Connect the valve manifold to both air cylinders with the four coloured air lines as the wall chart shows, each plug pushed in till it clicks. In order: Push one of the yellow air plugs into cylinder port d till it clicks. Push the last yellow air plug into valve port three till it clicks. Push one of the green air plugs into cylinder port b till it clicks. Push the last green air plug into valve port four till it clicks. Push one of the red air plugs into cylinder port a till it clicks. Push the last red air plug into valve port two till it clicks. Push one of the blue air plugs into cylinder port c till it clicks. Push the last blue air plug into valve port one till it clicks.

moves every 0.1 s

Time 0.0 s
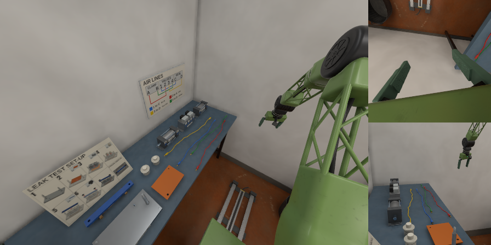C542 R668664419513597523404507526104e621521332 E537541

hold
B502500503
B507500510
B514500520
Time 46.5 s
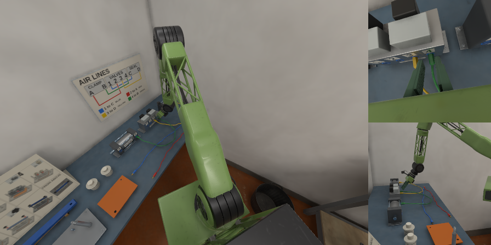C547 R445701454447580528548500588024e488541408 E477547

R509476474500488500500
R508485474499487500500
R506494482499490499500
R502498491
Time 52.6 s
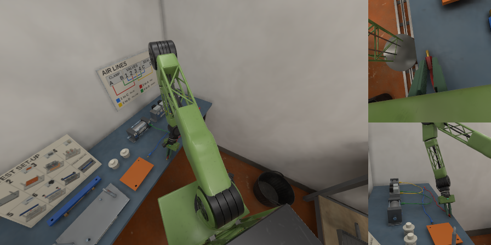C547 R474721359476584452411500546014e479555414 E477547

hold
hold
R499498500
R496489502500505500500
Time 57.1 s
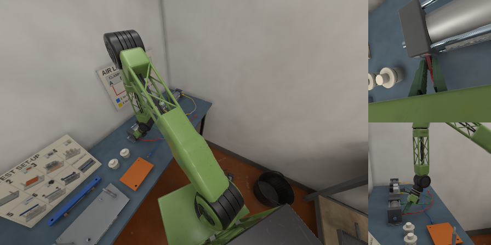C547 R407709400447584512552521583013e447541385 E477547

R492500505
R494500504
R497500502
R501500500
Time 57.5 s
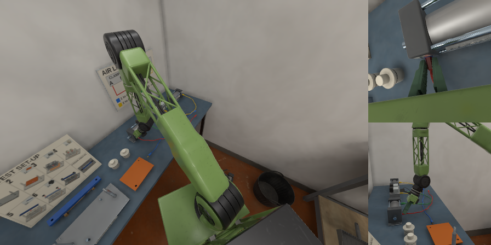C547 R407709400447584513552521583013e447541385 E477547

R501500499
hold
R501499499
hold
R500500500500500500500
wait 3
R500500500500500500511
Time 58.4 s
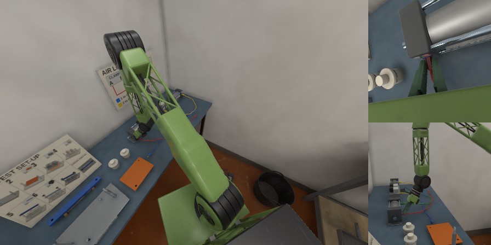C547 R407709400446583513552521583013e447541385 E477547

hold
hold
hold
R500499500
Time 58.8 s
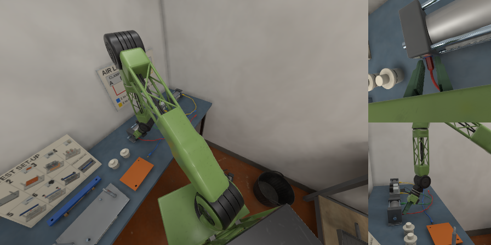C547 R407709400446583513552521583024e447541385 E477547

R504490499
R509479498500501500500
R521475504501506499500
R534479514502513499500
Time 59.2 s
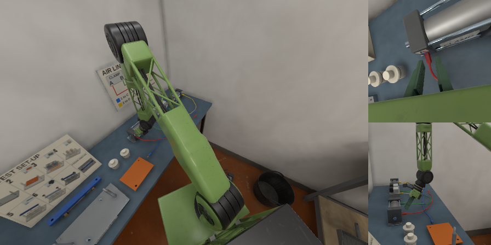C547 R414701401447583518557519580024e452534383 E477547

R543486524503519499500
R549494529503522499500
R550498531503523499500
R551499532503523498500
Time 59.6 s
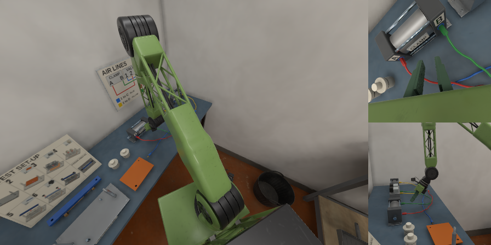C547 R435698414457583537580516558024e463530387 E477547

R551499531503523497500
R551500531503523497500
R551502532503522498500
R551503531502521498500
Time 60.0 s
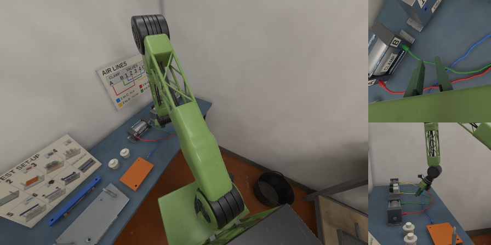C547 R458698427474582551595512529024e473530393 E477547

R551503531502521497500
R551503530502521497500
R551504530502521497500
R551504531502520497500
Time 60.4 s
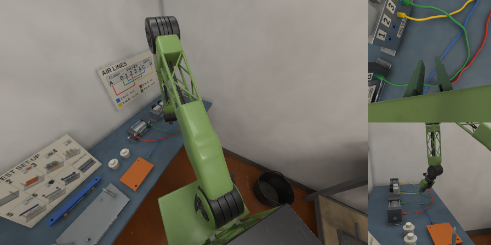C547 R480699440494582558600508499024e483532400 E477547

R551504530501520497500
R550504529501520497500
R549506528501519497500
R547507528501518497500
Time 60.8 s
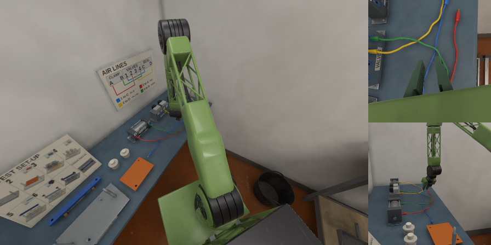C547 R502702452514581557595504470024e495535406 E477547

R545509527501516497500
R542510525500515497500
R540512524500514498500
R539513523500512498500
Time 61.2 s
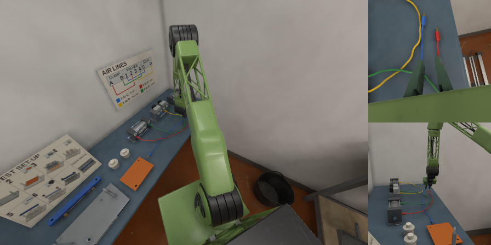C547 R520706463529580552587501450024e505540413 E477547

R535514521500510498500
R531514519500508498500
R522511516501505499500
R514508512
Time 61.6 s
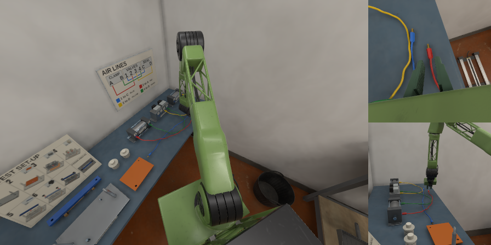C547 R532711470535579549581500442024e513547419 E477547

R506505506
hold
hold
hold
hold
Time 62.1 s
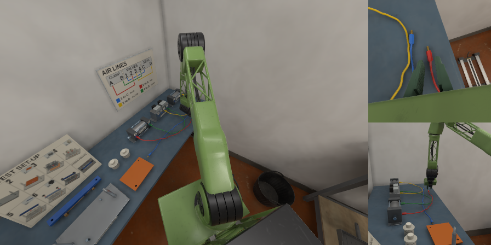C547 R533712471535579550581500442024e514548420 E477547

R503508506
R506515511500501500500
R508518512
R506516508
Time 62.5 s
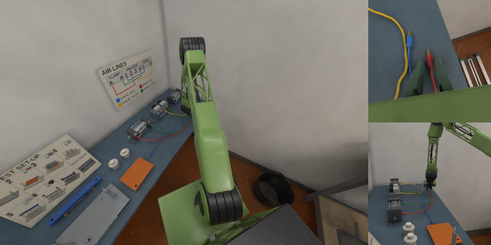C547 R536718476536579549581500441024e516554423 E477547

R504511505
R501507502
R500502501
hold
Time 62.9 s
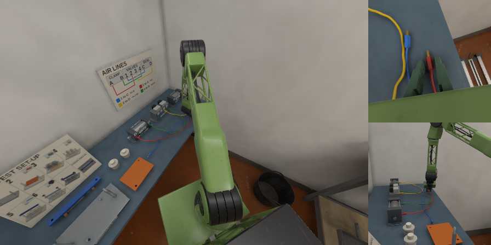C547 R536721477536579549581500441024e517557425 E477547

R500500500
hold
R500500500500500500476
hold
hold
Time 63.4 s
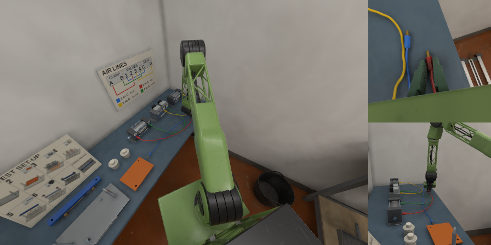C547 R536721477536579549581500441014e517557425 E477547

hold
hold
hold
R499498500500499500500
